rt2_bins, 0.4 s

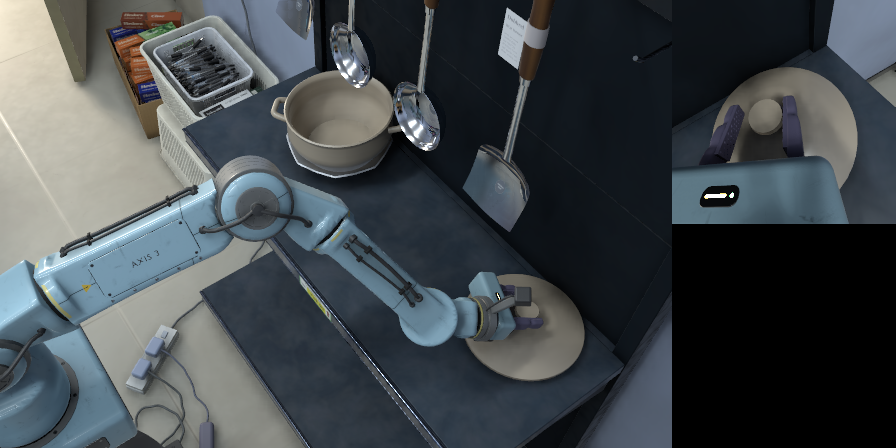R 781 -333 57, 85 -37 -37, -40 -92 1, 48. Camera 180 -674 1114, 34 51 -79, 82 -57 -1

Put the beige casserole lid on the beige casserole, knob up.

0 129 128 127 128 128 128 178
